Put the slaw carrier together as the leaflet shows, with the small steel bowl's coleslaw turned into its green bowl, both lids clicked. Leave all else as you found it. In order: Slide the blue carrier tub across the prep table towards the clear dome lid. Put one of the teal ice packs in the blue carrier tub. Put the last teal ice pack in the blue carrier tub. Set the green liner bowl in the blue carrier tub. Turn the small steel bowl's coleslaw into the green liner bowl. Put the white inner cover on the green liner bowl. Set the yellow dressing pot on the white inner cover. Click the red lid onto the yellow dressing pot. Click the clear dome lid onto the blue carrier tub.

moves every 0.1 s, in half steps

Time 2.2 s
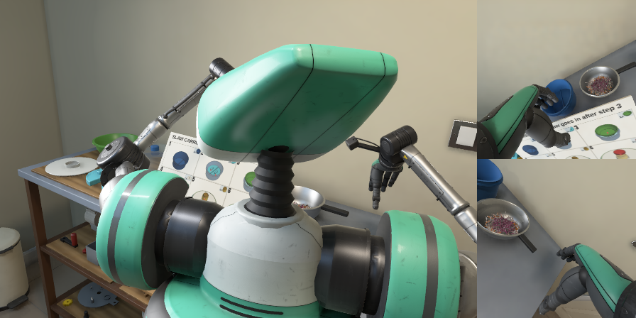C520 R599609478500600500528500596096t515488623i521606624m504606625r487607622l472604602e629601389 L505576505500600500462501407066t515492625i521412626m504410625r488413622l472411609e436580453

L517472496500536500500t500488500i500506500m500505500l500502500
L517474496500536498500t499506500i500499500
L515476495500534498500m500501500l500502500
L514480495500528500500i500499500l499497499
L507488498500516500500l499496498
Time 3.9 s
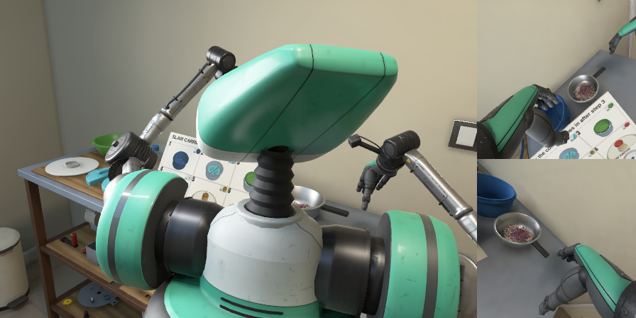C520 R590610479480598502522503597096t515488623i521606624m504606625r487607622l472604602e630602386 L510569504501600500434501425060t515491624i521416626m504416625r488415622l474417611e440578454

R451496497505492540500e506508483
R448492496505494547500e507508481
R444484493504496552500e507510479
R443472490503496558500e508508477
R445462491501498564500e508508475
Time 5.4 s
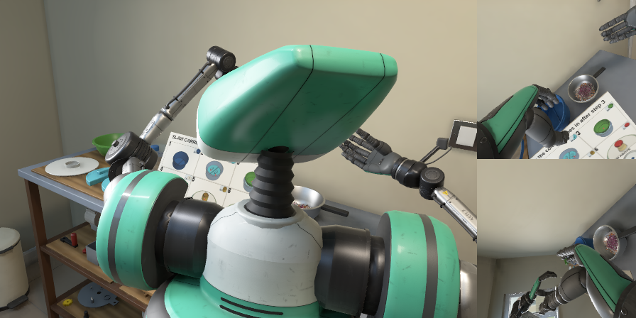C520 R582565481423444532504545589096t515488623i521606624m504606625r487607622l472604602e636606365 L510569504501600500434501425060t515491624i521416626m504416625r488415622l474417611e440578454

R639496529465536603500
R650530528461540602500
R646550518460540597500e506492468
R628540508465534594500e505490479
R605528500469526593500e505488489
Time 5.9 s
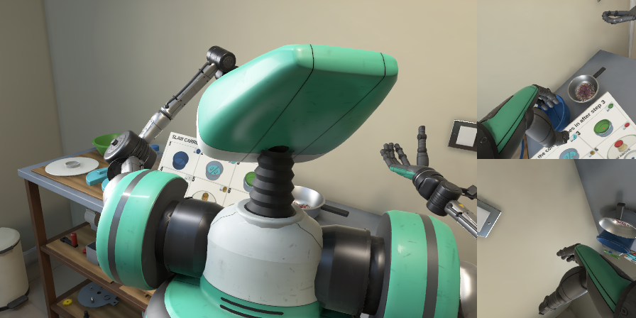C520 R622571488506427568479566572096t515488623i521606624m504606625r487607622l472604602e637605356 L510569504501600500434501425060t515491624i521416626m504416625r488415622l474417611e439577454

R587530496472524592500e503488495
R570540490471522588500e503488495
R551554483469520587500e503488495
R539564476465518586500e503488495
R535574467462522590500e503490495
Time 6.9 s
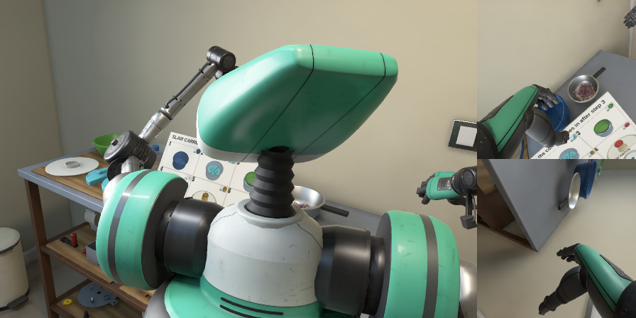C520 R646610468559566546428517567096t515488623i521606624m504606625r487607622l472604602e639600353 L510569504501600500434501425060t515491624i521416626m504416625r488415622l474417611e439577454

R457528420453522583500e500498498
R450510418452518579500e500500498
R447492420454512573500
R449478422457506566500
R453466423459502560500
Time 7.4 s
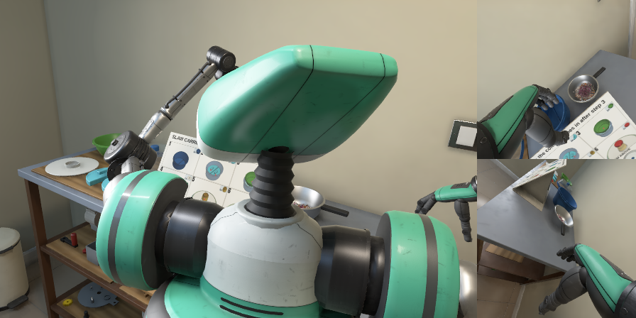C520 R631613445502600505433498574096t515488623i521606624m504606625r487607622l472604602e639599352 L510569504501600500434501425060t515491624i521416626m504416625r488415622l474417611e439577454

R459458422460498554500e500502502
R468454427464496547500e499504504
R512466458480508522500e499498494
R567480494500526492500e501490488
R595488508510534474500e502488484
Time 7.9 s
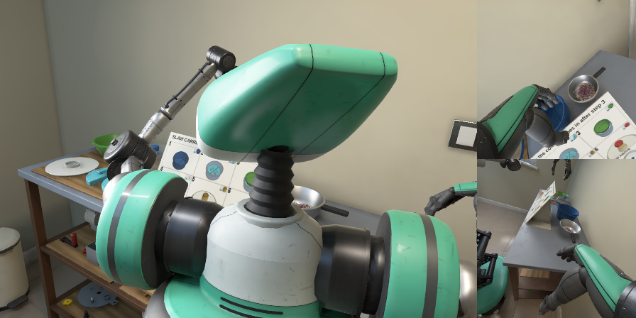C520 R630603431474596486440496580096t515488623i521606624m504606625r488607622l472604602e639598350 L510569504501600500434501425060t515491624i521416626m504416625r488415622l474417611e439577454

R595486506511534472500e502486484
R586484502508530473500e501488486
R574484501508526475500
R562486498507520479500
R550486498506516483500
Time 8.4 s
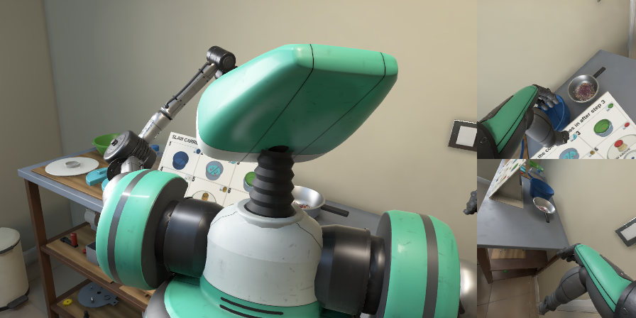C520 R652600432493600498462500592096t515488623i521606624m504606625r488607622l472604602e640594346 L510569504501600500434501425060t515491624i521416626m504416625r488415622l474417611e439577454

R538488497505512487500
R525492498502508490500
R511496498
R502498499
R500500500
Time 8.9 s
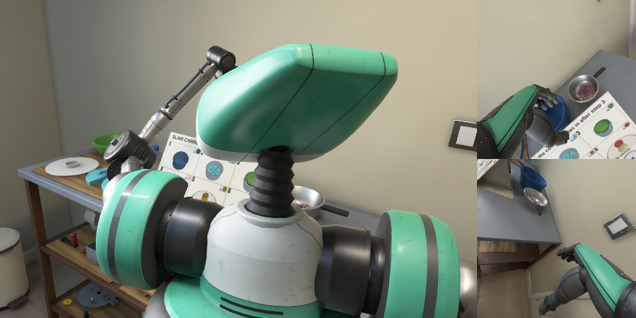C520 R658598431500600500468500595096t515488623i521606624m504606625r488607622l472604602e640593345 L510569504501600500434501425060t515491624i521416626m504416625r488415622l474417611e439577454

R500500500
hold
B500502499
B499508496
B498517491
B497526486
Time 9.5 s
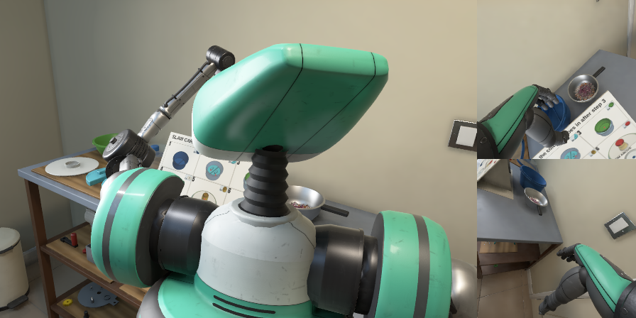C520 R655599429500600500469500595096t515488623i521606624m504606625r488607622l472604602e636593344 L509569505500600500433501426060t515491624i521416626m504416625r488415622l474417611e437577456

B497535481
B496543477
B495549474
B495553471
B495557469
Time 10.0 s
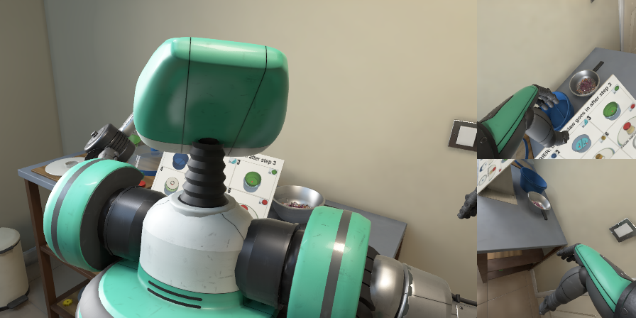C520 R636598421500600500478500598096t515488623i521606624m504606625r488607622l472604602e612593338 L497569510501600500426501433060t515491624i521416626m504416625r488415622l474417611e423577467

B495560468
B495560467
B495558468
B495555470
B495551473
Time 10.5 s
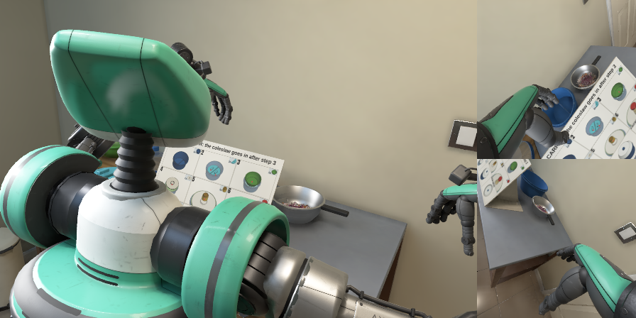C520 R612598413500600500490500599096t515488623i521606624m504606625r488607622l472604602e578593333 L485569518501600500419501442060t515491624i521416626m504416625r488415622l474417611e406577484

B496545476
B497537480
B497529484
B497520489
B499511494
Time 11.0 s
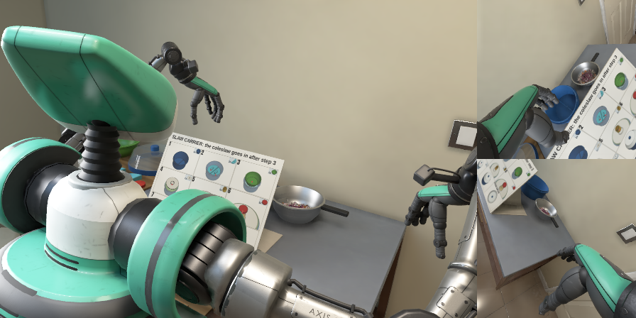C520 R599598410500600500496500600096t515488623i521606624m504606625r488607622l472604602e558593332 L478569523501600500415501447060t515491624i521416626m504416625r488415622l474417611e397577494

B501506499
B503511500
B507521500
B510533500
B513542501
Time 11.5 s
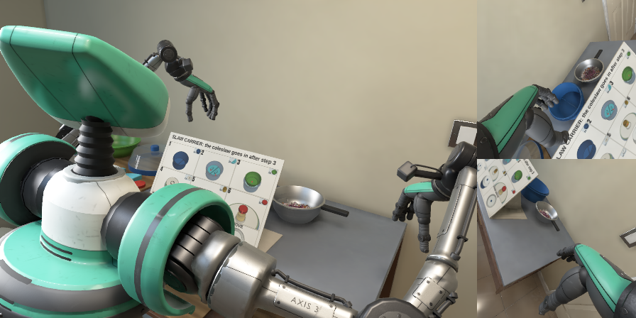C520 R593599418500600500496500600096t515488623i521606624m504606625r488607622l472604602e552593339 L472569530500600500415501447060t515491624i521416626m504416625r488415622l474417611e391577502

B516550500
B518556500
B519561500
B520563500
B520563500
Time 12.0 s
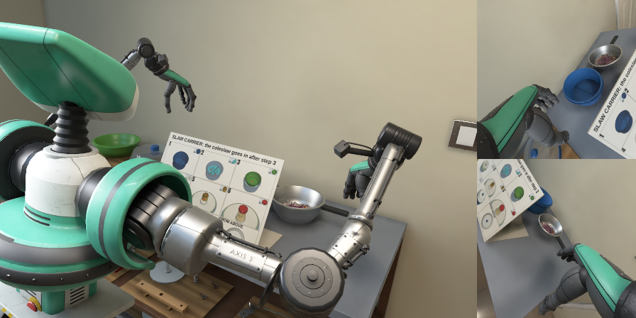C520 R572598444500600500496500600096t515488623i521606624m504606625r488607622l472604602e532593364 L451569557501600500415501447060t515491624i521416626m504416625r488415622l474417611e371577526

B519561500
B518558500
B516552500
B513543500
B510533500
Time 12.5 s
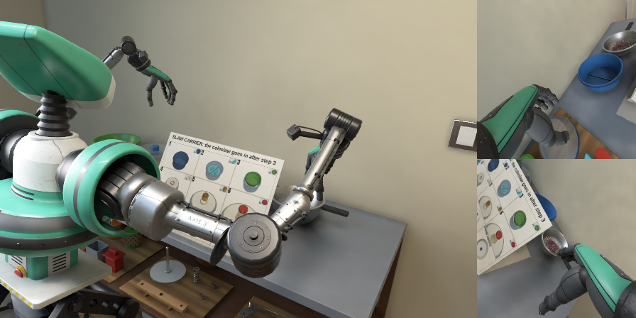C520 R553598467500600499496501600096t515488623i521606624m504606625r488607622l472604602e512593387 L432570580501600500415501447060t515491624i521416626m504416625r488415622l474417611e352577550

B507524500
B504513500
hold
hold
hold
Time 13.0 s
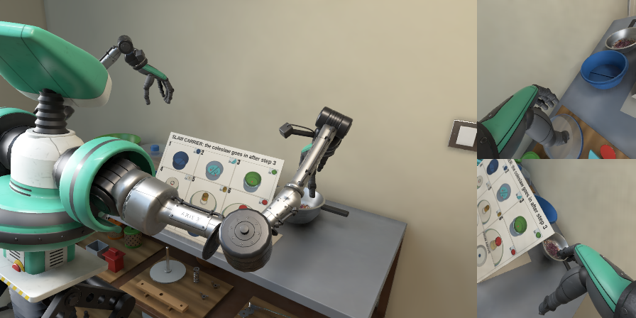C520 R550598470500600500496500600096t515488623i521606624m504606625r488607622l472604602e508593393 L430569582501600500415501447060t515491624i521416626m504416625r488415622l474417611e347577555

hold
hold
hold
Lt500503500i500496500m500498500r500502500
Lt500509501i501489501m501493501r500517494l501508500
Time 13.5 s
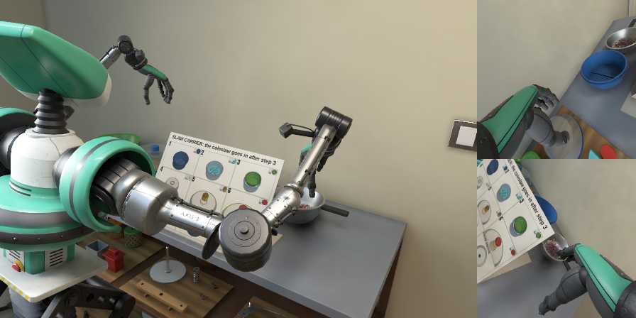C520 R550598470500600500496500600096t515488623i521606624m504606625r488607622l472604602e508593393 L429569582501600500415501447063t515492624i521414626m504415625r488417621l474417611e347577555

Lt500516500i502483500m501485501r501535478l504531491
Lt501518498i503484498m502482500r502540456l506544468
Li502490498m502485499r502527455l503533451
Lm501492499r501509469l501511461
Ll499498482
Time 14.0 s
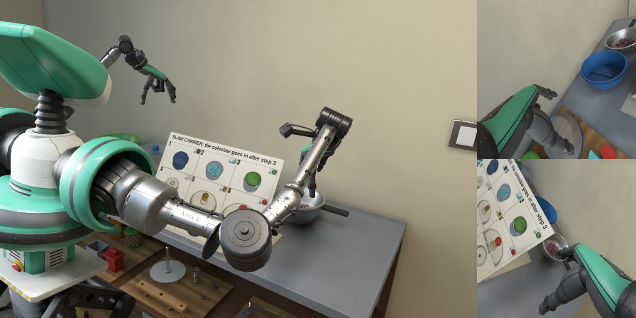C520 R550598470500600500496500600096t515488623i521606624m504606625r488607622l472604602e508593393 L429569582501600500415501447096t515512623i524396625m506394625r490460570l478462565e347577555

Lt500501500r500500495l500499495
Ll501500498
Ll501500497
hold
Lt500495501i500502500m500501500
L516504495500506498500t500488502i500507501m500507500l500500499
L537510490502514498500t500483501i500511500m500512500
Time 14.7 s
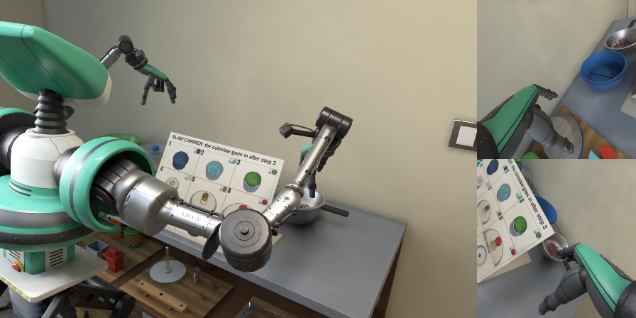C520 R550598470500600500496500600096t515488623i521606624m504606625r488607622l472604602e508593393 L430570582501600500414501448094t515507624i523401626m506396625r490460566l479461560e348577555

L561518487502522496500t500486500i500507499m500512500
L581524483504528494500t500489500i500504498m500512500
L587532481504532492500t500492500i500506499m500512500
L585536481504534492500t500490500i500511500m500512500
L579544482502534492500t500493500i500512500m500511500
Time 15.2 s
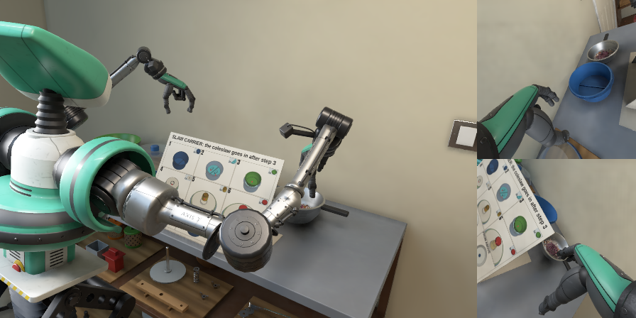C520 R550598470500600500496500600096t515488623i521606624m504606625r488607622l472604602e508593393 L451577578506600502404506472059t515488624i523413625m506416625r490460566l478461560e360581554

L573550484501534490500i500505500m500505500
L565560486501534490500t500498500i500505500m500503500
L559566487501534490500t500495500m500503500r500499499
L555574487500532492500t500501500i500501500m500501500
L551580489500532492500t500501500i500501500
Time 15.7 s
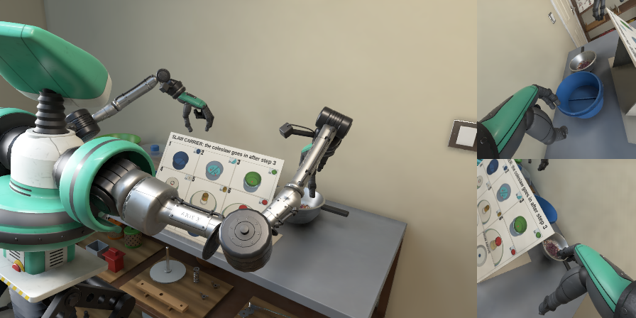C520 R550598470500600500496500600096t515488623i521606624m504606625r488607622l472604602e508593393 L469593574514599499401514504044t515482624i523422625m506423625r490460566l478461560e371590551

L548582491499532490500t500502500
L545582489499532490500e533528484
L538570492500528492500
L528552494500522494500
L516530495
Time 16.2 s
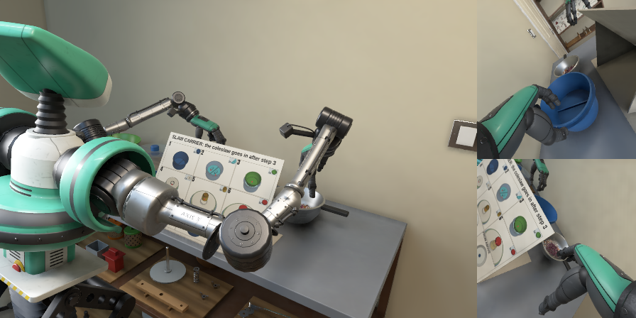C520 R550598470500600500496500600096t515488623i521606624m504606625r488607622l472604602e508593393 L480613572519598494407520530047t515484624i523422625m506422625r490459566l478461560e380596547

L506512498500504498500
hold
hold
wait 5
L500498500
hold
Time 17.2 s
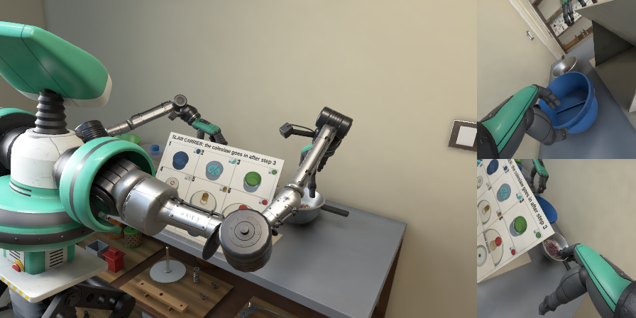C520 R550598470500600500496500600096t515488623i521606624m504606625r488607622l472604602e508593393 L481614571520598494407521531047t515484624i523422626m506422625r490459566l478461560e381597546

L500498500
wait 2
L496516500t500499500
L494534500t500492499i500504499m500504499l501500499
L492546502t500498500i500502500m500502500l501500500
L494548502t500492499i500504499m500504499l500500499
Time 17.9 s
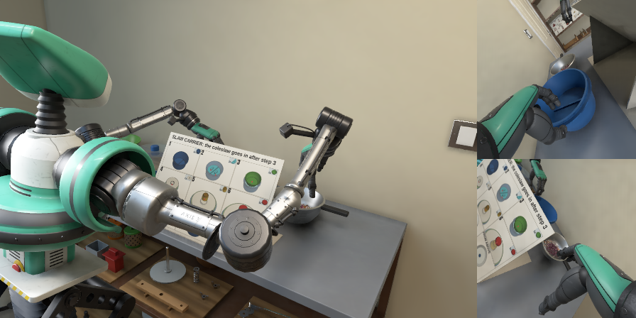C520 R550598470500600500496500600096t515488623i521606624m504606625r488607622l472604602e508593393 L480620572520598494407521531040t515480624i523425625m506425625r490459566l479461559e379600546

L498546502t500502500i500500501m500500501r500500501l500500501
L504540500
L506536498498500502500
L506530496
L504516498500500500500l500500499
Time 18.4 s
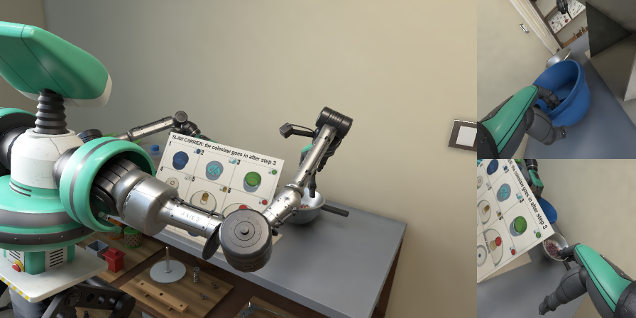C520 R550598470500600500496500600096t515488623i521606624m504606625r488607622l472604602e508593393 L481631572519598493407520531041t515481624i523425626m506425626r490459566l479461560e380604544

hold
L500500500
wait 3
Lt500498500i500505499m500504499
Lt500496500i500507499m500506499
Lm500506500
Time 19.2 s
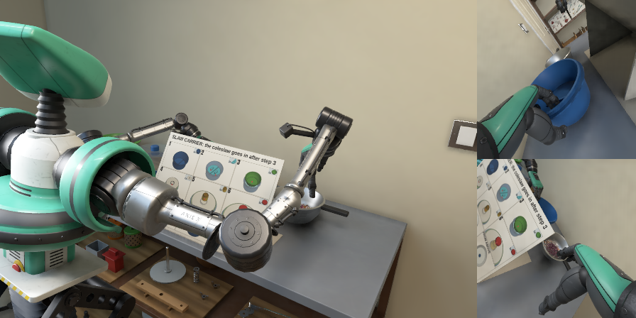C520 R550598470500600500496500600096t515488623i521606624m504606625r488607622l472604602e508593393 L481632572519598493407521531036t515480624i523429625m506428625r490459566l478461559e380605544

Lt500496500i500504500m500505500
Li500504500m500505500
Lt500497500i500504500m500505500
Lt500497500i500504500m500505500
Lt500497500i500504500m500505500
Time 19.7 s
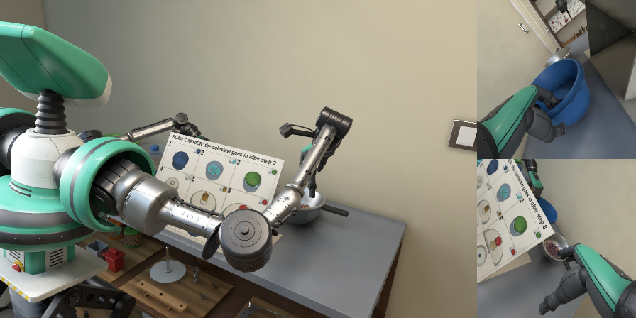C520 R550598470500600500496500600096t515488623i521606624m504606625r488607622l472604602e508593393 L481632572519598493407521531024t515475624i523436625m506436625r490459566l478461559e380605544

Lt500497500i500504500m500505500
Lt499496500i500504500m500505500
Li500504500m500505500
Lt500496500i500504500m500505500
Lt500496500i500504500m500503500
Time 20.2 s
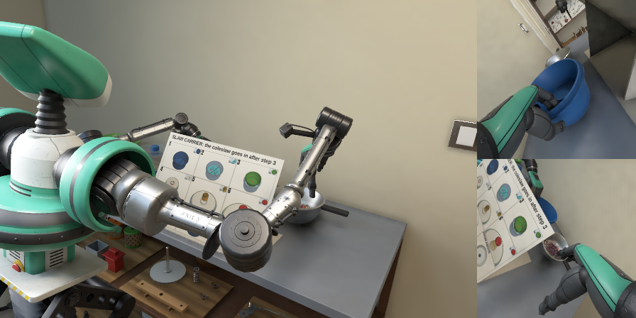C520 R550598470500600500496500600096t515488623i521606624m504606625r488607622l472604602e508593393 L481632571519598493407521531013t515470624i523442625m506443626r490459566l478461559e380605544

Lt500496500i500504500m500500499
Lt500496500i500505500m500499499
Lt500496500i501500500
Lt500496500i500500499
Lt500496500
